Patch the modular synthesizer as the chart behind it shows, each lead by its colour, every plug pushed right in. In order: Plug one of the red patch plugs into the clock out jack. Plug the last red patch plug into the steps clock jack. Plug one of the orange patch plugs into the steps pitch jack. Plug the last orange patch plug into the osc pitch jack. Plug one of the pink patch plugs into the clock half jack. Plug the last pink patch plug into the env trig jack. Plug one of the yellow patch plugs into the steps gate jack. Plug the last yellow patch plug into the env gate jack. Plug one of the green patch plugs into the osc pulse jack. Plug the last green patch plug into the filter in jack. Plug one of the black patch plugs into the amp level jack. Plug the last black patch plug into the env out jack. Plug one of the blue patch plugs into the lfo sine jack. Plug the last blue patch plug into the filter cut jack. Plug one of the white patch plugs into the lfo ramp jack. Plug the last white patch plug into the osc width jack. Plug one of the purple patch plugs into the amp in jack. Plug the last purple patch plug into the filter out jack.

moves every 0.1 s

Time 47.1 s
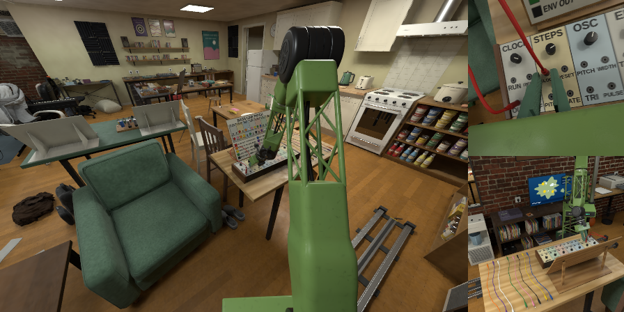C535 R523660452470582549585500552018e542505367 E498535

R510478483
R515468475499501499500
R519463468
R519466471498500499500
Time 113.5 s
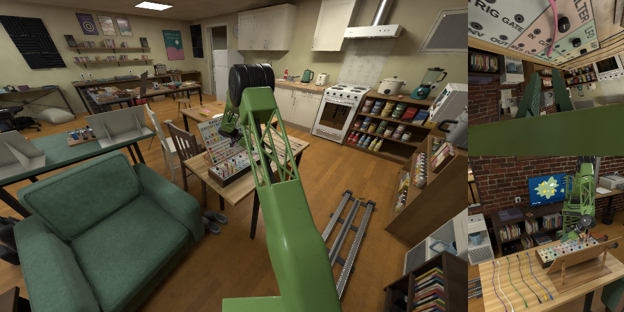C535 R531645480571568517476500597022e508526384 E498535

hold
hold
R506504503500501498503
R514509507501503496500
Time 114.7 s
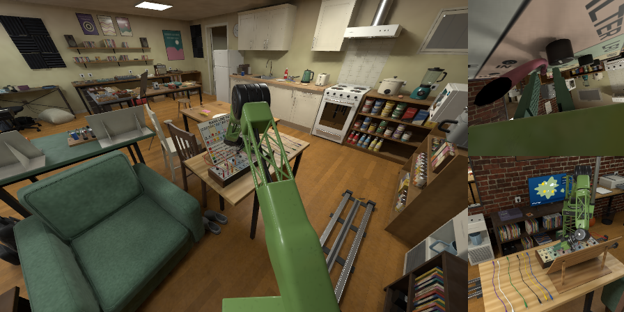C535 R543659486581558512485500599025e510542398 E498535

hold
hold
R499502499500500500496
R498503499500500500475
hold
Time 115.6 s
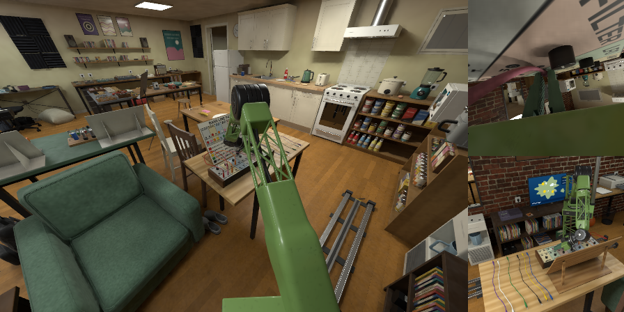C535 R543660486581558512485500599009e510542398 E498535

R500496499
R500491499500500501500
R499485499502503505500
R498482499504506511500
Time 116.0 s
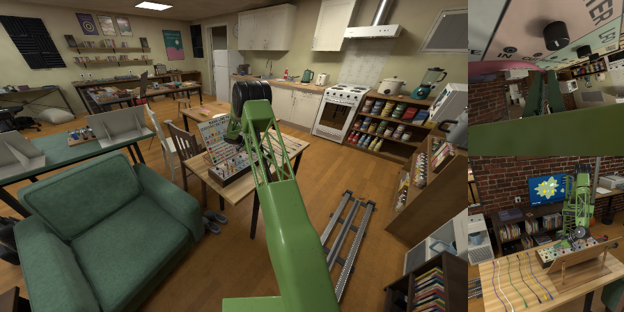C535 R542656485578561511488498599009e511539396 E498535

R495482497506508517500
R491485494508511522500
R486491490509513525500
R483495487509513526500
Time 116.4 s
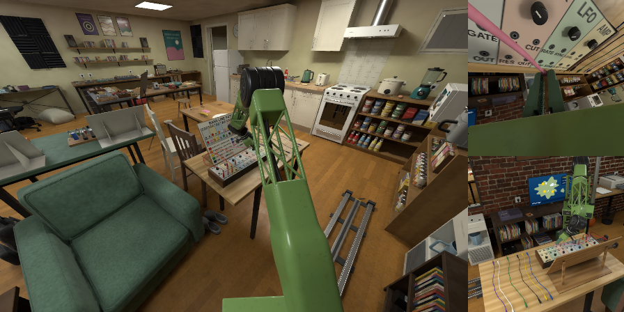C535 R538650482556582509508484598009e518528388 E498535

R482497485509512527500
R480498485509512527500
R480497485508513527500
R480497486508513527500
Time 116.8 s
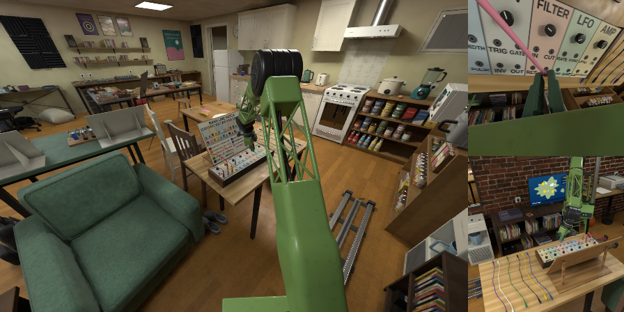C535 R529649476523596514534479592009e525517379 E498535

R481496487508512525500
R482496488508511524500
R484497489507510521500
R488496491506508517500
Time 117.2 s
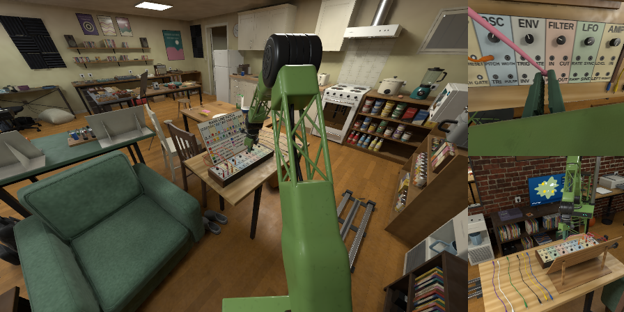C535 R522647471495597524554483582009e532509371 E498535

R489496493505507515500
R489496493505507514500
R490497493504506513500
R491498495504505512500
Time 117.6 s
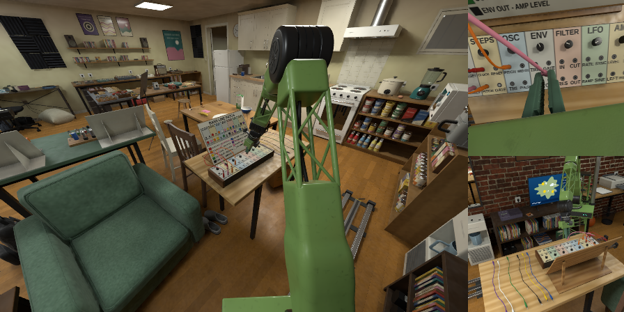C535 R518646468479592532565489575009e535505367 E498535

R492499496504505511500
R492497495504505511500
R491499496503505511500
R490505498503505510500
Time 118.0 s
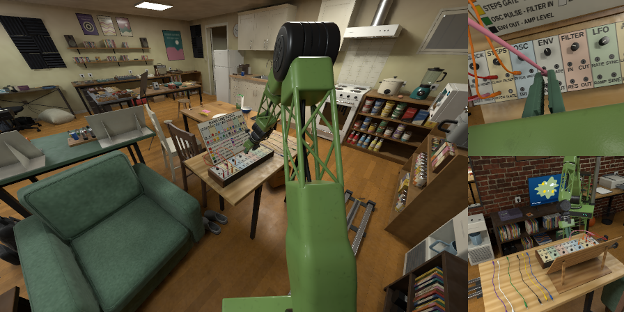C535 R514645467468587538571495570009e538504365 E498535

R489510501503505509500
R492515502503503507500
R495519503
R497519503500501501500
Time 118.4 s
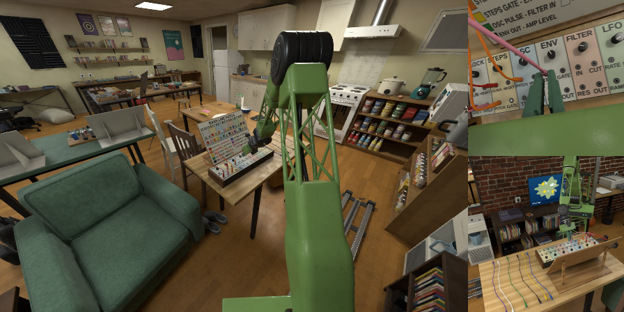C535 R511651467462582543574499567009e538508370 E498535

R498513502
R499505500
hold
hold
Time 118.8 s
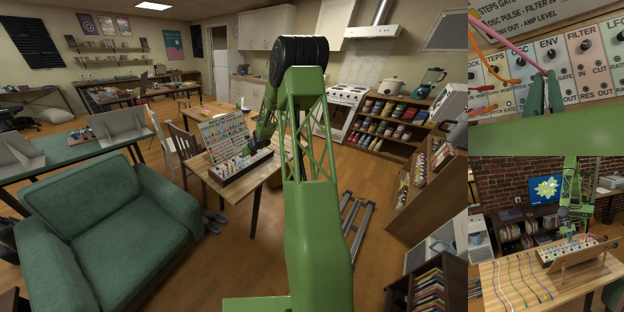C535 R510655468462582543575500566009e537510372 E498535

hold
hold
R500502500
R500504501
R500505501
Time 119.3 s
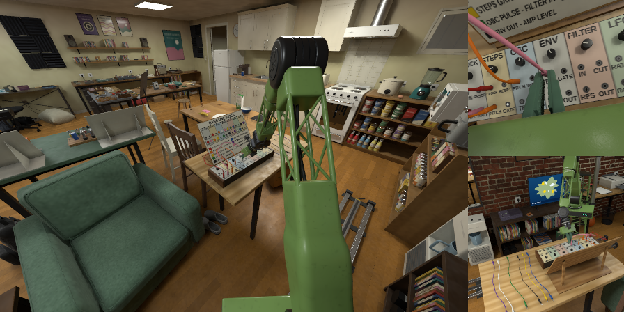C535 R510656468462582543575500566009e537510373 E498535

R500505500
R500505500
R500505500
R500505500
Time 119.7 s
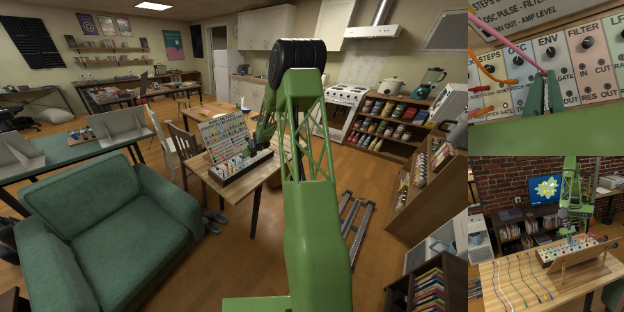C535 R510658468462582543575500566009e537511374 E498535

R500507500
R499508500
R499507500
R500509500
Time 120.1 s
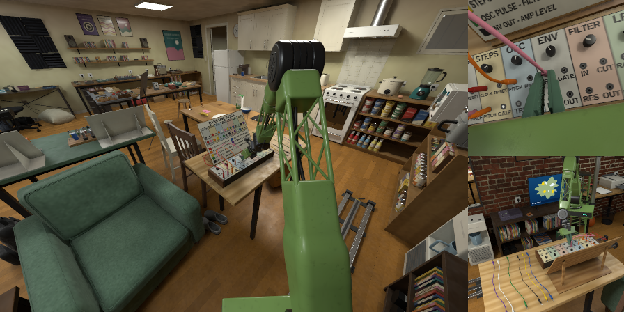C535 R510659468462582543575499566009e537512375 E498535

R500510500
R499508500
R499503500
R500502500
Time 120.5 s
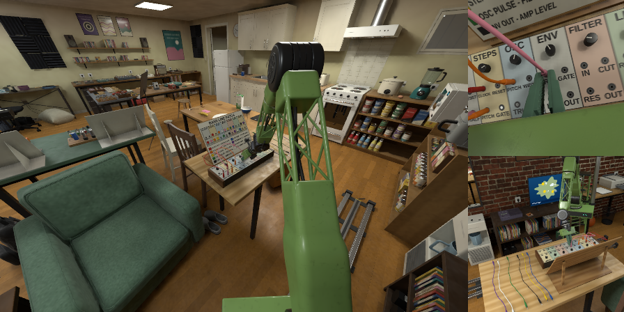C535 R510660468462582543575499566009e537513376 E498535

hold
hold
R500500500500500500500
hold
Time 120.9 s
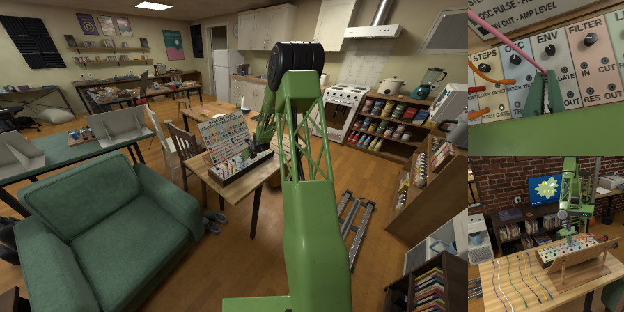C535 R510660468462582543575499566009e537513376 E498535

hold
hold
R500500500500500500510
R500500500500500500509
hold
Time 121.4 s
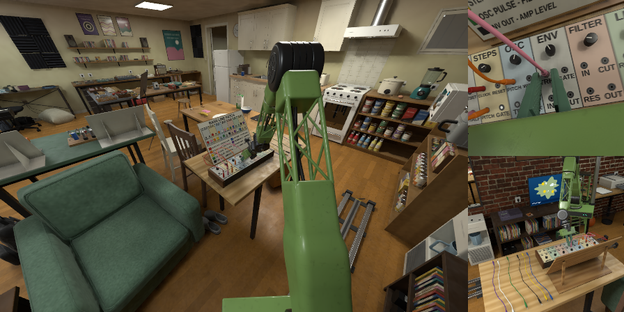C535 R510660468462582543575499566018e537513376 E498535

hold
hold
R502497498
R505492495
R510482488
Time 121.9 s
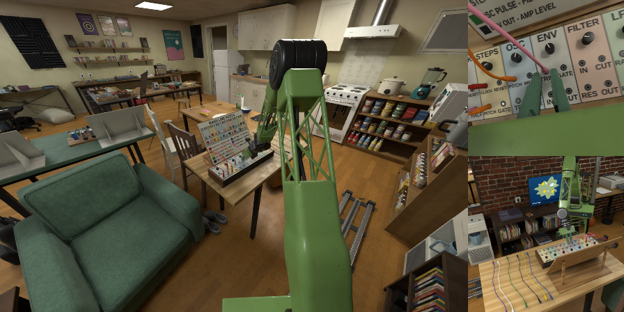C535 R512658466462582543575499566018e538512374 E498535

R516473482499499500500
R523465475
R525464474
R522468478497500498500
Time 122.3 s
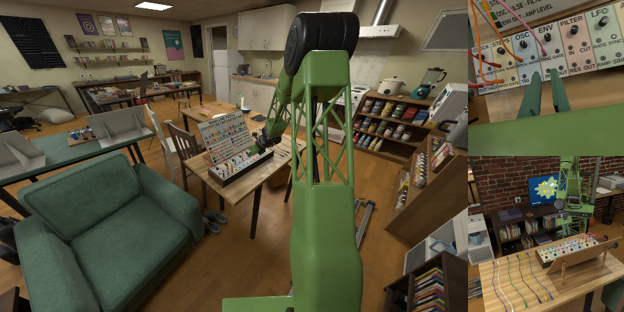C535 R521643456462582542574500567018e543501361 E498535

R517475486494499495500
R512480492493499494500
R510481495493499494500
R509483496493499493500
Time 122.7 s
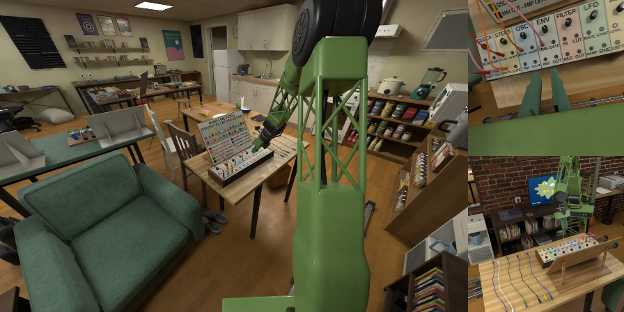C535 R527634452469589533573500568018e545495352 E498535

R509484498492499492500
R508484500491499492500
R507487502491499492500
R506489501493499493500
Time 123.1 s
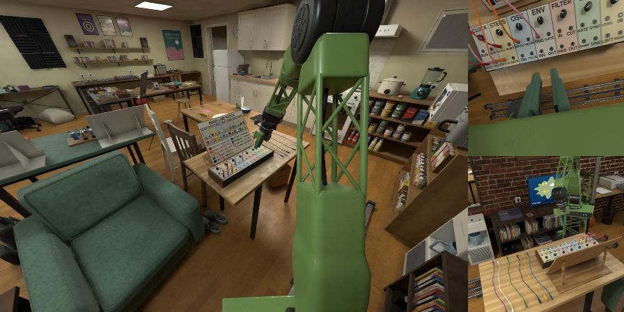C535 R530628452478595522572501569018e543493350 E498535

R504493500495499495500
hold
hold
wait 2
B502497500
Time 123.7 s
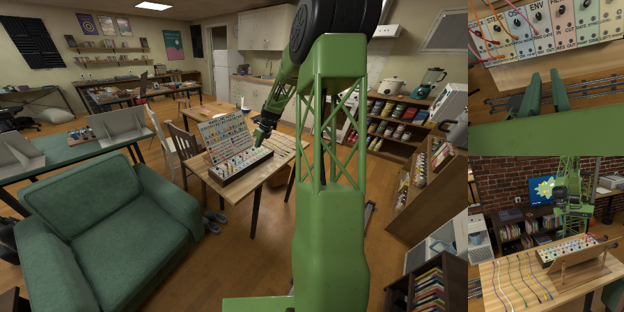C535 R531626452482597518572501569018e542493350 E498535

B509489502
R501500501 B519479503
B528470505
B534463506
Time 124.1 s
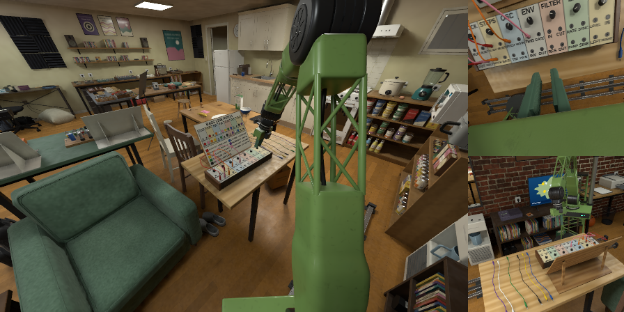C535 R531626452482597518572500569018e542493350 E498535

B538457506
B540454507
B540455507
B537458507
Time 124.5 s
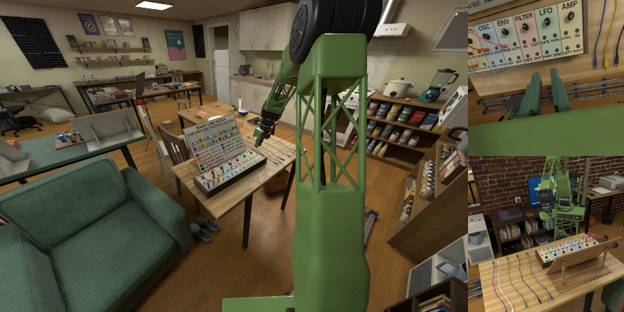C535 R531626452482597518572501569018e542493350 E498535

B532462506
B526469504
B518479503
B509490502
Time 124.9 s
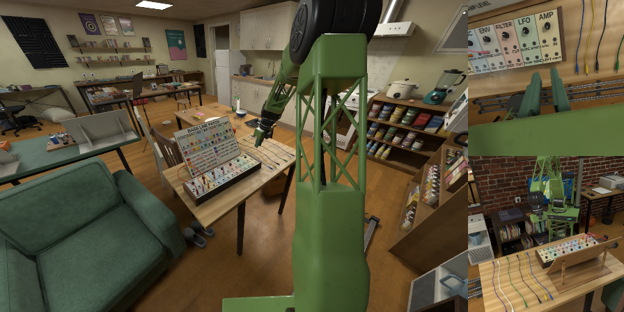C535 R531626452482597518572501569018e543493351 E498535

hold
hold
hold
hold
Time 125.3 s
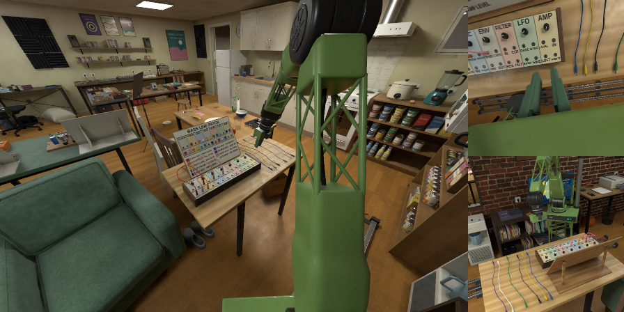C535 R531626452482597518572501570018e542493350 E498535

hold
R501501500500500500504
R503504502498500498500
R508508506495500495500
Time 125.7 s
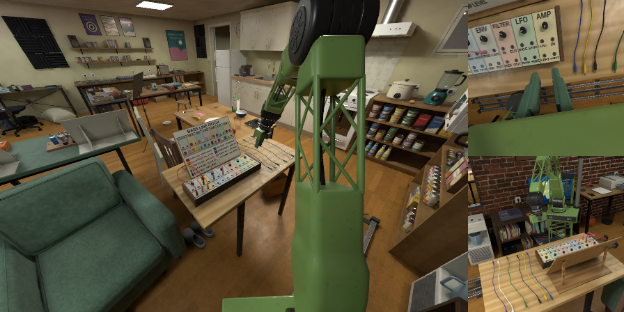C535 R532627453484597516572501569022e542494351 E498535

R515516511490501491500
R523523515485501487500
R528529520482501483500
R531530522481502481500
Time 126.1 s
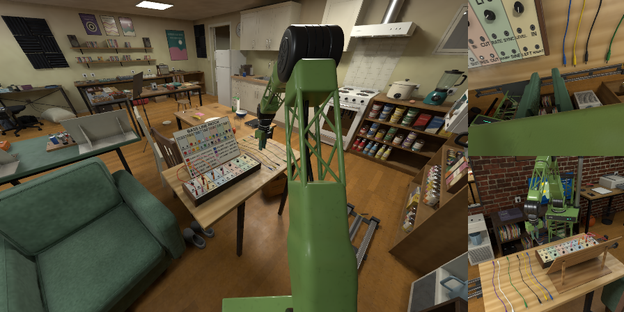C535 R542637460504600493573502568022e541505367 E498535

R532529521480502481500
R531528520481502482500
R528526520482501482500
R527523519482501482500
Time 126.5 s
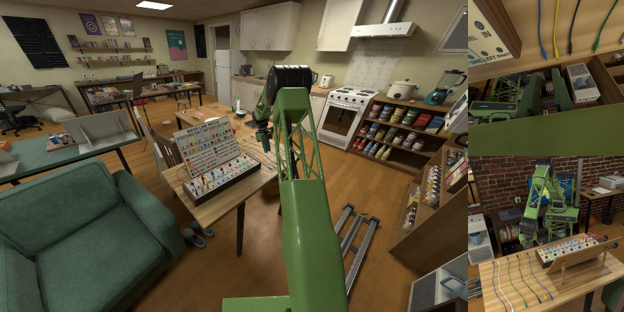C535 R555649469528590466575501566022e540527390 E498535

R526523519483501483500
R525522518483501484500
R521518516485501486500
R514513511490500490500
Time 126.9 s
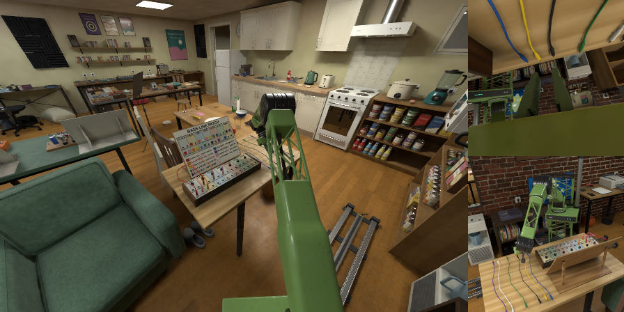C535 R564657475543573448577501564022e539552408 E498535

R508506505494500494500
R503502502
hold
hold
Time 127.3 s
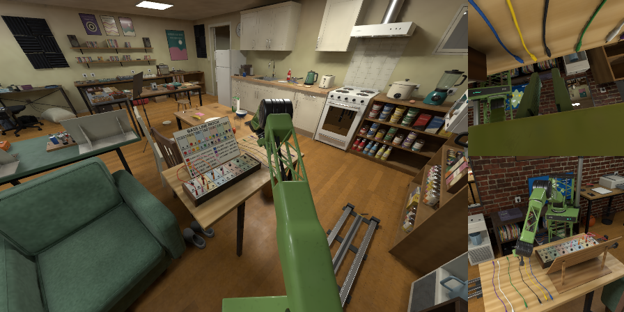C535 R567658477547568444577500564022e539559412 E498535

hold
hold
R502503492499499499500
R505509483497499497500
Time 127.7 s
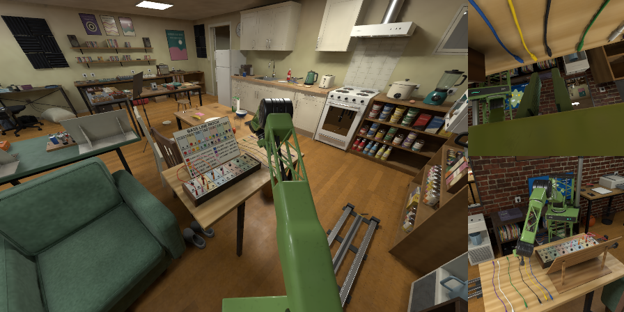C535 R567659474548567444576500565022e539558411 E498535

R508515471495498495500
R509521463493497494500
R507523469495497495500
R504524481497499497500
